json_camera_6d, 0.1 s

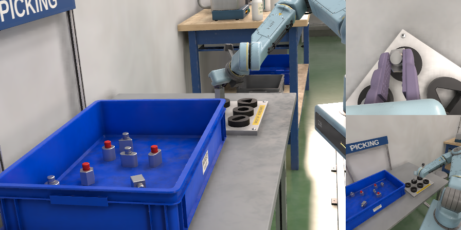R 165 -106 1772, -36 37 86, 86 -22 46, 17. Base. Camera 542, -8 -95 -30
{"arm": {"position": [0.165, -0.106, 1.772], "rotation": [-0.355, -0.902, 0.245, 0.863, -0.215, 0.457], "gripper": 0.017}, "base": [0.000, 0.000, 0.000]}

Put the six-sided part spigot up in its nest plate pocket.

{"arm": {"position": [0.166, -0.102, 1.774], "rotation": [-0.354, -0.902, 0.245, 0.863, -0.215, 0.457], "gripper": 0.000}, "base": [0.000, 0.000, 0.000]}
